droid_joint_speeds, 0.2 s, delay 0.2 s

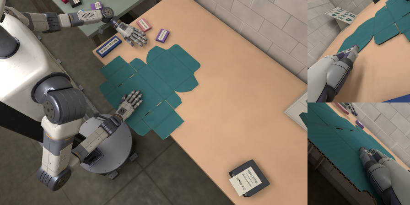R joints -43 8 -13 104 20 0 -25, 276 -129 745, 39 10 -91, 87 27 40, 32, tips 55 104 73, 27 146 93, 5 157 98, -18 147 94, -40 123 84. L joints 28 30 -41 56 109 -55 -95, 549 173 787, 11 -34 -93, -27 89 -36, 29, tips 56 -104 74, 27 -141 100, 4 -154 102, -18 -145 97, -40 -123 85. Torso joints 816. Camera 140 -618 1933, 20 33 -92, 75 -66 -7

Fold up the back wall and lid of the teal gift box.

[0.25, 0.15, -0.25, -0.54, -0.02, 0.93, 0.08, 0.71, -0.009, 0.003, 0.003, 0.000, -0.006, 0.007, -0.002, -0.007, 0.012, -0.004, -0.007, 0.003, 0.000, 0.000, 0.000, 0.02, -0.02, 0.00, -0.04, 0.00, -0.02, -0.03, 0.70, 0.000, 0.000, 0.000, 0.000, 0.000, 0.000, 0.000, 0.000, 0.000, 0.000, 0.000, 0.000, 0.000, 0.000, 0.000, 0.000]
